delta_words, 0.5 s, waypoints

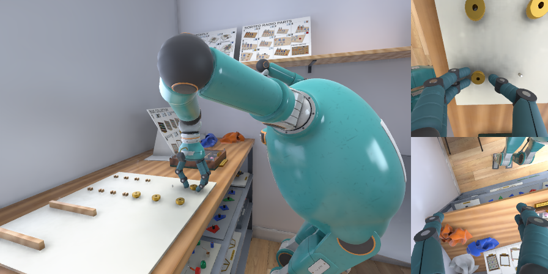R 323 54 1183, 0 100 0, -52 0 -86, 126, tips 0 -75 146, 12 74 147, -12 74 147. L -51 273 640, 0 100 1, -91 0 41, 32, tips 0 25 145, 12 -24 147, -12 -24 147. Base. Camera 299, -1 17 98, 100 3 0

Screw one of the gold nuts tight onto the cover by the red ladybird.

R right 0 L right 0 tipaway 0 close 16t500491501i500509500m500509500 B500500500
